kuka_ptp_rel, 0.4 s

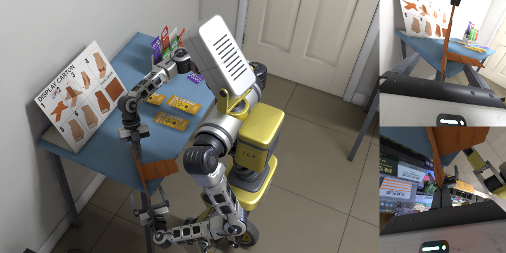R joints 86 -1 -97 77 -65 68 -66, 348 149 921, -37 34 -86, -68 -73 0, 1. L joints -33 -2 25 97 -66 72 -116, 285 209 780, 75 -66 4, -66 -75 -1, 110. Torso joints 411. Base. Camera -318 1042 2363, 29 -59 -76, -88 -47 2

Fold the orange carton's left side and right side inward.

R: PTP_REL {A1 -0.02, A2 -0.05, A3 0.00, A4 -0.10, A5 0.01, A6 0.03, A7 -0.03}
R: GRIP(0.0)
L: PTP_REL {A1 -4.62, A2 7.51, A3 0.69, A4 11.69, A5 -4.76, A6 -3.06, A7 13.24}
L: GRIP(110.0)
